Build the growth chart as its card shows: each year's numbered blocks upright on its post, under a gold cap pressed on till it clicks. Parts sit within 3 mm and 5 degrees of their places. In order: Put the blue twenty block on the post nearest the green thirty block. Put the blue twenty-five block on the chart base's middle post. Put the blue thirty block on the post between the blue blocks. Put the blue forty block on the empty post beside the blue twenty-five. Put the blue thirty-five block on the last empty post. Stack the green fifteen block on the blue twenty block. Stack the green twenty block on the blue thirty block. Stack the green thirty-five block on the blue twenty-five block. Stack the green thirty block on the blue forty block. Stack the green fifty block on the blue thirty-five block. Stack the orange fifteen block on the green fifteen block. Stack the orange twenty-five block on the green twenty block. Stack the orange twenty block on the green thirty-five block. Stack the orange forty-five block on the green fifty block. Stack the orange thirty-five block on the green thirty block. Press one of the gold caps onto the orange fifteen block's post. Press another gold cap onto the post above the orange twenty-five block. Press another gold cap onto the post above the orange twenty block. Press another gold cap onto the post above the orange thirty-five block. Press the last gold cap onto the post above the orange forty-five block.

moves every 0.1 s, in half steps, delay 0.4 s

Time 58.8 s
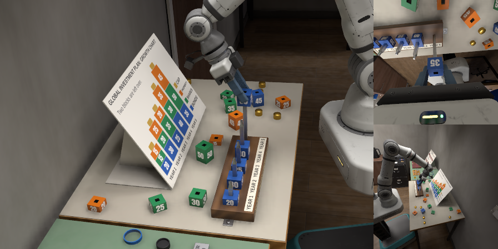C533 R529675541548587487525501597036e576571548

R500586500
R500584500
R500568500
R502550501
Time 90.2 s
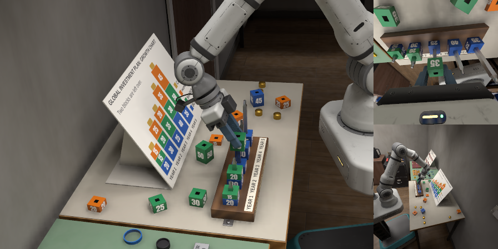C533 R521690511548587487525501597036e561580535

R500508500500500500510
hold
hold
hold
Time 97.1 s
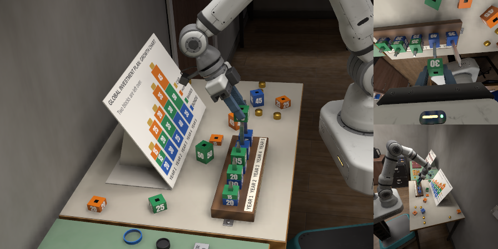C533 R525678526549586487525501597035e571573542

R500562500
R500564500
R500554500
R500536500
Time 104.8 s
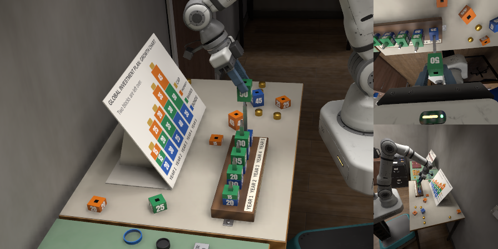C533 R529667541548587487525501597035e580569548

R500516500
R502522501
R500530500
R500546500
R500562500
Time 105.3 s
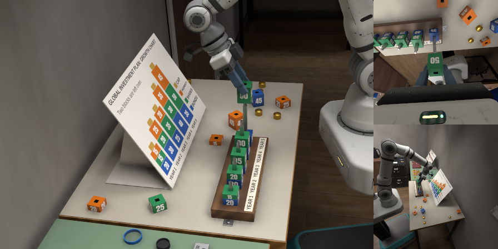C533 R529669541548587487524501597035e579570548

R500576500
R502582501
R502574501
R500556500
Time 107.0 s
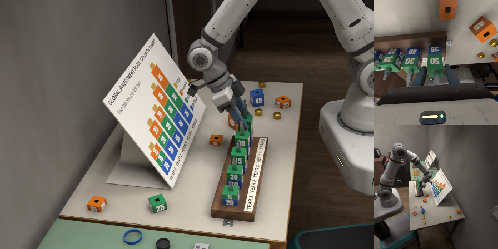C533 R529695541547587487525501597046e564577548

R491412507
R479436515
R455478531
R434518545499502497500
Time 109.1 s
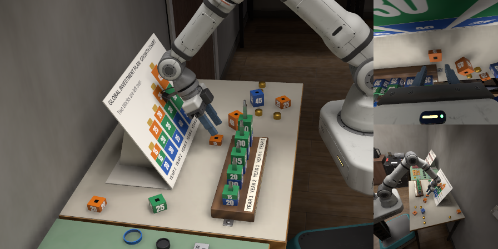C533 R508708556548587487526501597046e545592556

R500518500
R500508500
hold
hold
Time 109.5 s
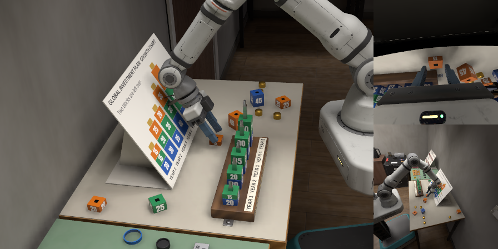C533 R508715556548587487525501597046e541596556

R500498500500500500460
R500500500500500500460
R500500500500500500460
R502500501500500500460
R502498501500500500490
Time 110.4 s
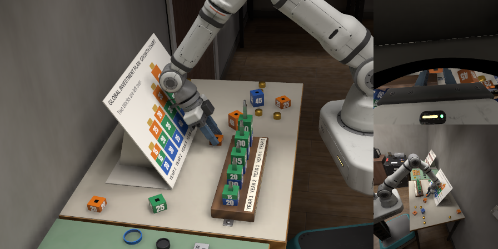C533 R508717556548587487525501597035e540597556

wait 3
R500478500
R501454498
R502422486
R502402468
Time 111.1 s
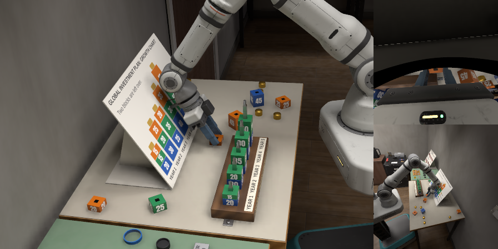C533 R508717556548587487525501597035e540597556

R503392441
R506400416
R510416392
R510434379
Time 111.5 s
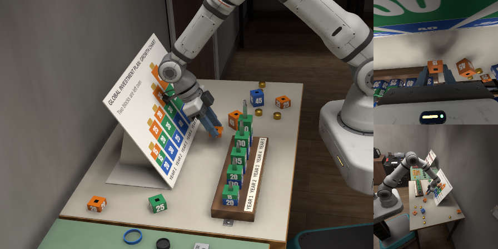C533 R508707554548587487525501597035e544592555

R510452370
R509466366
R508480363
R509490361
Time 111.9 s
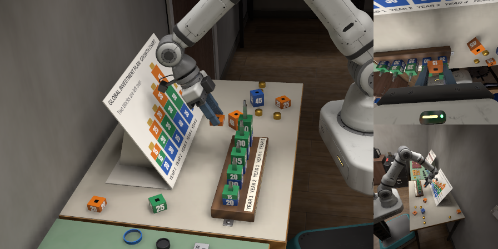C533 R509688536548587487525500597035e555583547

R509506361
R507518367
R507536388
R504546415
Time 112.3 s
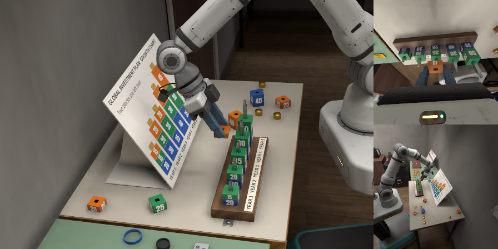C533 R511681510548587488524500597035e559581536

R502544451
R501534481
R501522498
R499514502
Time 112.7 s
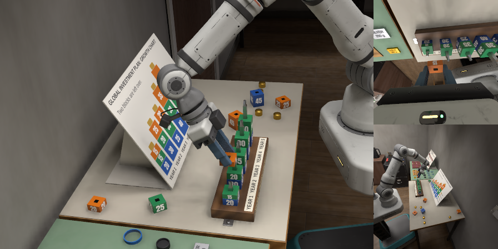C533 R513686485549587488524500597035e557585524

hold
hold
hold
R500504500
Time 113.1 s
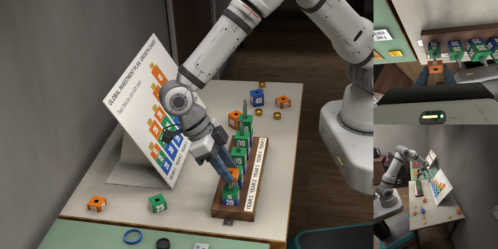C533 R513692481548586487525501597035e554588520

R500510500
R500512500
R500512500
R500516500
R500520500
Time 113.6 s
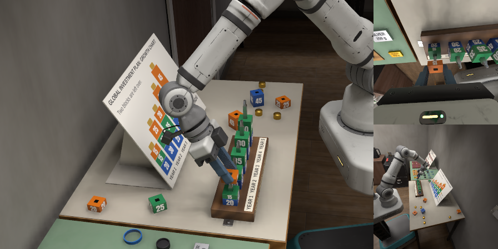C533 R513692481548587487525501597035e553588520

R500524500
R500524500
R500518500
R500512500500500500514
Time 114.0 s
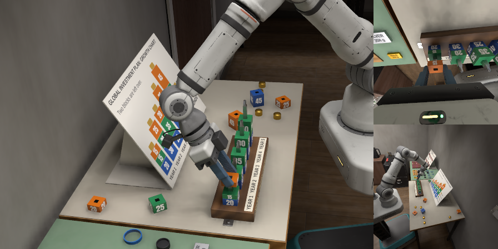C533 R513695481548587487525501597035e552590520

R500506500500500500511
hold
hold
hold
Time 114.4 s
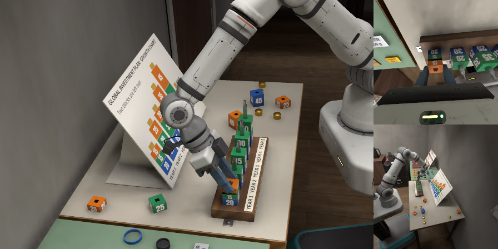C533 R513700481549586487525501597035e550592519

hold
hold
hold
R500480500
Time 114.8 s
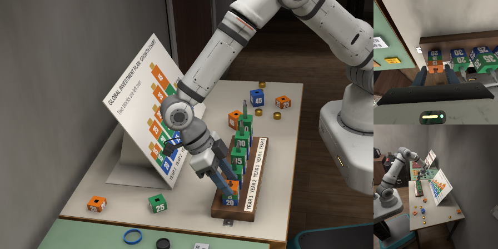C533 R513701481549586487525501597046e550592518

R502456501
R504422506500498500500
R508402516500496500500
R518396542500494500500
R532406571500490500500
R544428598500484500500
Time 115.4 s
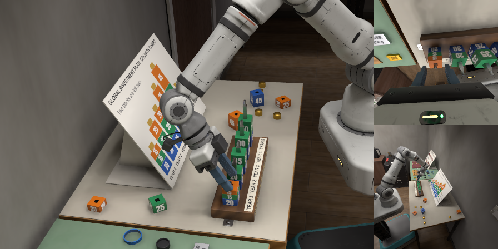C533 R513695481549586487525501597046e552590519

R551448614500480500500
R555472624501480498500
R556486628503480499500
R557500631503478499500
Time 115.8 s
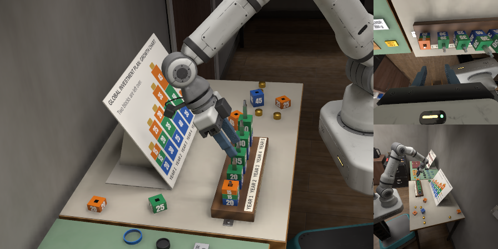C533 R518676491549587489520501598046e562581526

R558508629500478500500
R558516629501478498500
R556522628503478499500
R554528628503478499500
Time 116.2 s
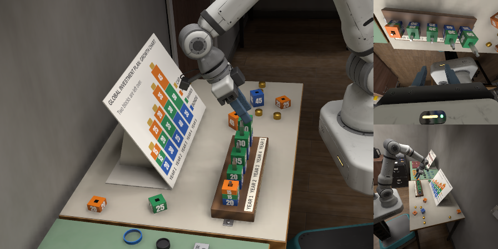C533 R528671516549587496507501600046e574572536

R554532628502480501500
R554538628502480501500
R555540626502478501500
R554546623501478498500
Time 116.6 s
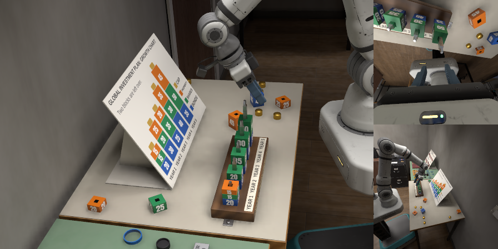C533 R539674541550587503492501600046e583568544

R552548622501478498500
R552554621502480501500
R551558618502480501500
R547564608502482501500
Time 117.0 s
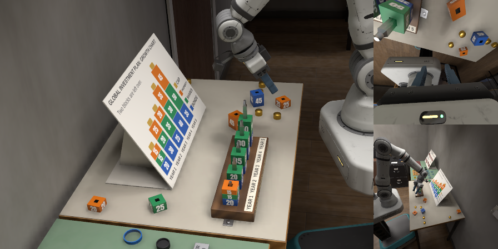C533 R550681566548587510479501598046e588567550

R539566596503484499500
R527560565502488501500
R517550537502492501500
R507536516
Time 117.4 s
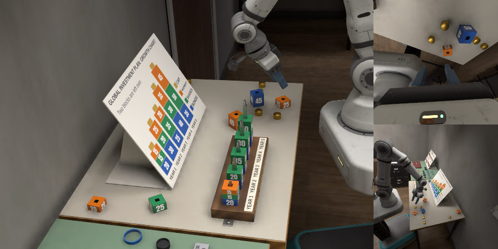C533 R560692589547587516466501594046e586568557

R500524504
hold
hold
hold
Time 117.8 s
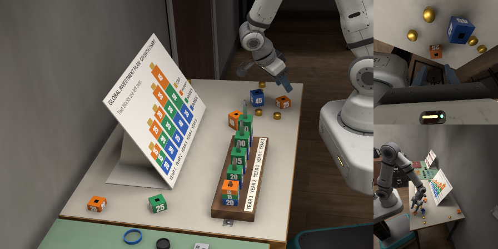C533 R565703601546587520460500592046e579572566

R499520502
R499540502
R498554499
R498550499
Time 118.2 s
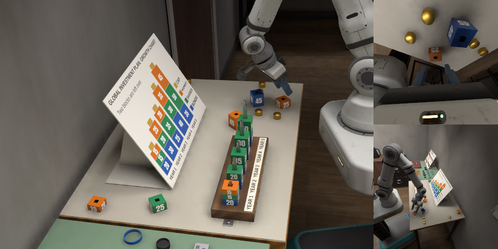C533 R565705601545587520460500592046e577573568

R501538498
R500522500
R500510500
R500502500
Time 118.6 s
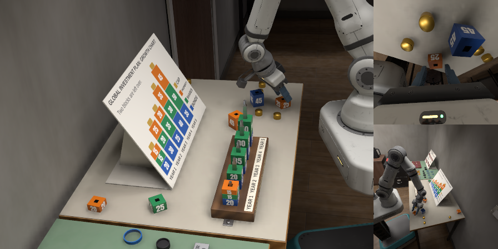C533 R565713602546587520460500592046e571576571

hold
R500498500500500500460
R500500500500502500460
R500500500500500500460
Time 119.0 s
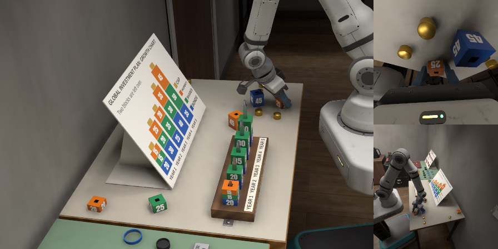C533 R565717601546587520460500592046e566580574

R500500500500500500464
hold
hold
hold
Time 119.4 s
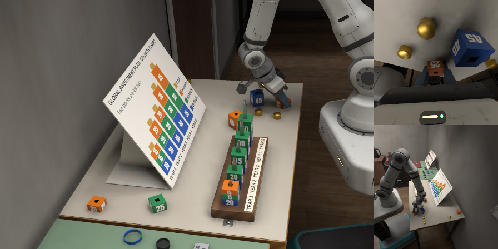C533 R565717602546587520460500592036e566580574

hold
R500480500
R501456498
R497420490500502500500
R490396477500504500500
R478384454500508500500
R470388431500514500500
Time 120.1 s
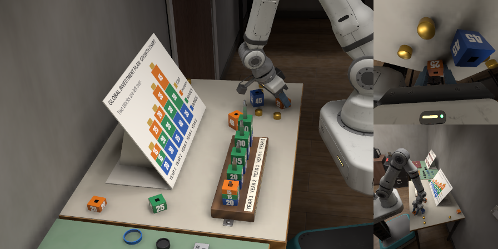C533 R565716602546587520460500592036e567579573

R460402408498518499500
R452416394498520499500
R448432384499520497500
R445444380499522497500
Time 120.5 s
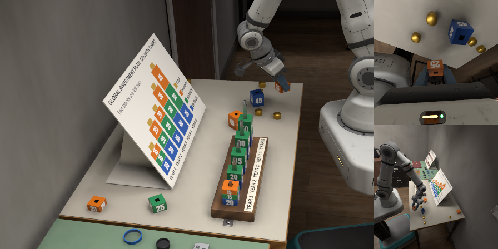C533 R563698597545587519463499593036e582570563

R443456375498524499500
R442464373498524499500
R443474369498524499500
R439482367498526499500
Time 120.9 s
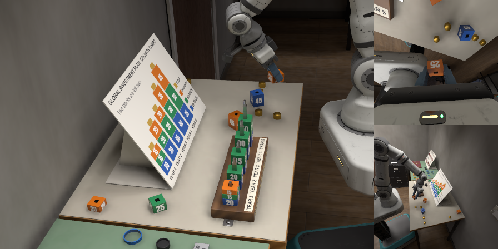C533 R554680577547587514474499597036e592566553

R439490367498526499500
R438496367498526499500
R438506365498524499500
R438512367498524499500
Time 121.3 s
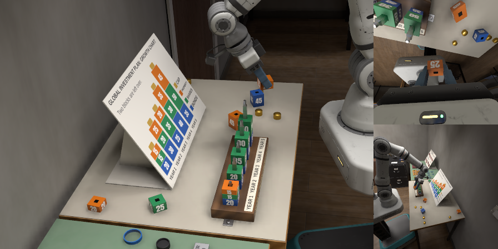C533 R543672552549587506489499599036e589567548

R441524368498524499500
R443536375499524502500
R452552396499520502500
R464558423500516500500
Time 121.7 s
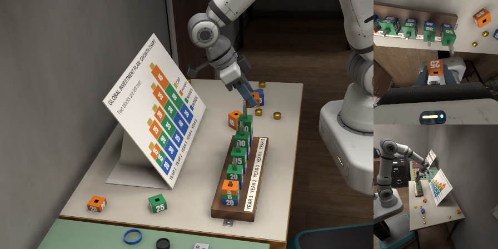C533 R531671526550587497506500600036e578570541

R479552457498510499500
R490540481
R500524496
R500514500
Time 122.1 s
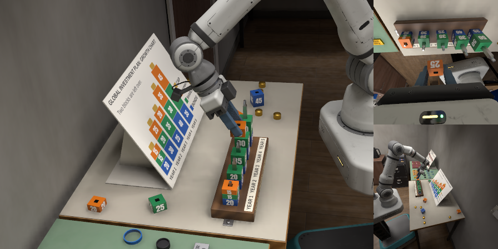C533 R520677502549587490520500598036e566577532

R500506500
hold
hold
hold
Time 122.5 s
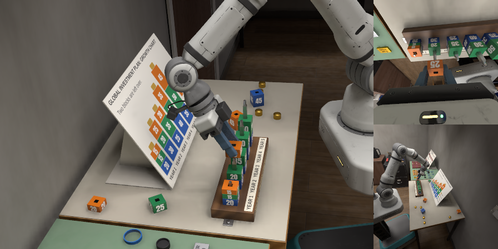C533 R517685496549586487524501597036e560581529

R500506500
R500510500
R500514500
R500516500
R500522500
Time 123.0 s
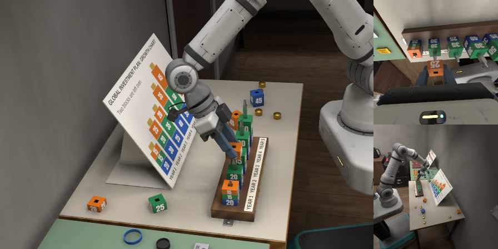C533 R517686496549586487524501597036e560582528

R500526500
R500532500
R500536500
R500530500
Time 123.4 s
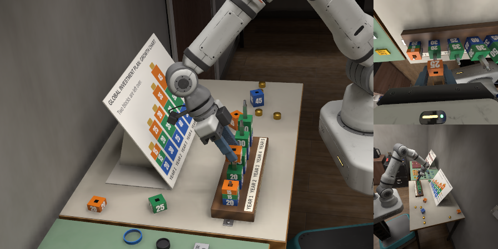C533 R517688496549586487524501597036e558583528

R499518502500500500515
R499508502499500502511
hold
R500504500502500501500
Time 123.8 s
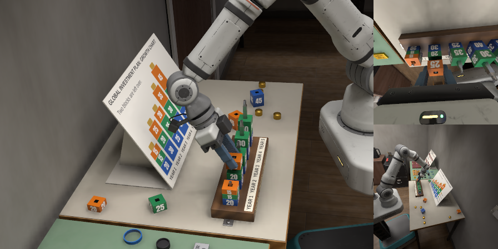C533 R517695496549586487524501597036e555585527

R500500500
hold
hold
hold
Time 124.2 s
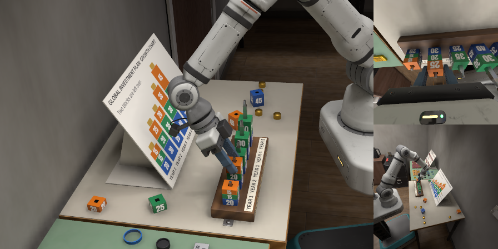C533 R517697496548587487524501597044e554586527

hold
R500480500
R500460500
R496442500500494500500
R487438501500484500500
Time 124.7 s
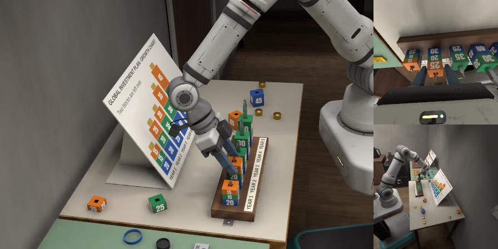C533 R517697496548587488524500597047e554586526

R467444502500466500500
R449456503500448500500
R436470502501434498500
R429480504501428498500
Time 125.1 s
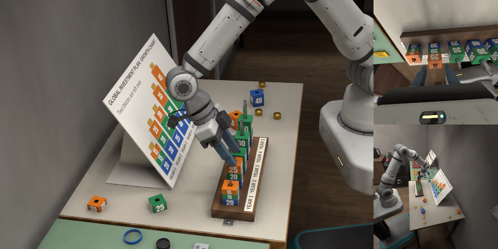C533 R516689496549587489522500598047e557584527

R427488505500426500500
R427492505500426500500
R425498504500428500500
R423500503500428500500
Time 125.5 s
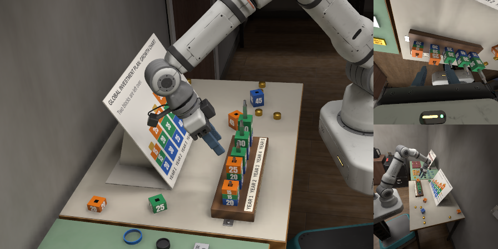C533 R506681497549587507485500599047e554587524

R421504503500426500500
R422506501500426500500
R422508501499426502500
R420510500499426502500
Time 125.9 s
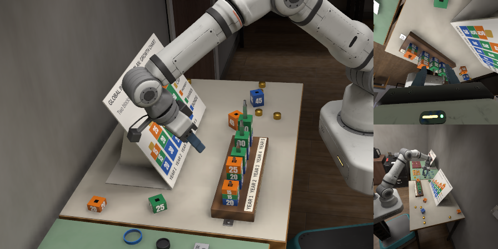C533 R491679498540587530439501580047e547595517

R420510500499426502500
R419514497499426502500
R420516495499426502500
R420518495499426502500
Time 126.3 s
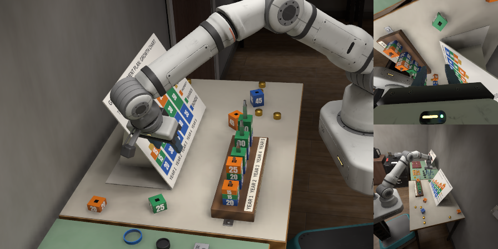C533 R475680498521587545408501540047e543603512

R419520493499426502500
R419524491499428502500
R421526492499428502500
R422528490499428502500
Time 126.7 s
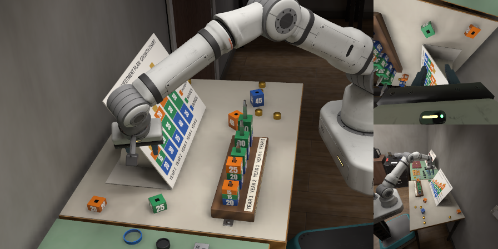C533 R459683498496587549400501491047e541606510

R424534491499428502500
R427540490499430502500
R433550490497434501500
R441554491497444501500
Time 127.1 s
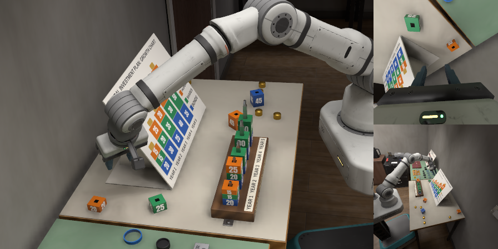C533 R443687496473587542417501444047e539608510

R462554493497462501500
R478546495497478501500
R493534497
R498520499
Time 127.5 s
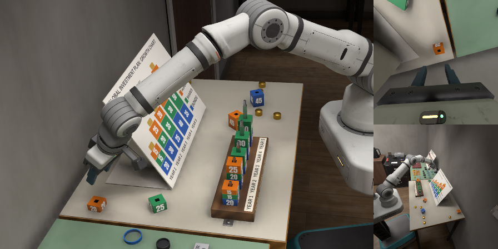C533 R429696494457587525451501413047e535612513

R500510500
hold
hold
hold
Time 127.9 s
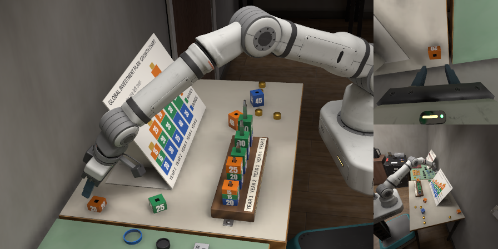C533 R425704493454587518464500407047e531617514

R502518501
R504538502
R504554502
R500550500
R500538500
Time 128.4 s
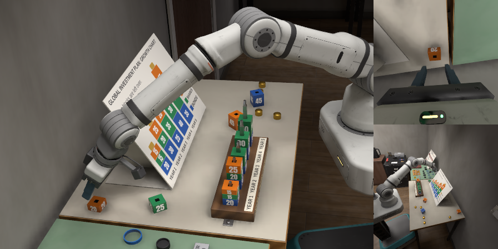C533 R425705493454587518463500407047e531618514

R500522500
R502508501
hold
hold
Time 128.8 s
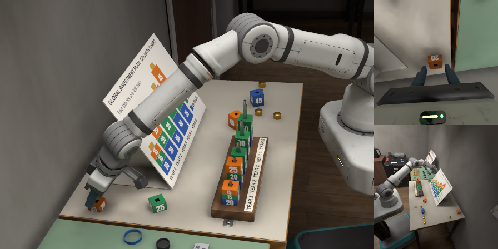C533 R425714493454587518463500407047e529622514

R500500500502500501460
R500500500502500501460
R500500500500500500460
R500498500500500500460
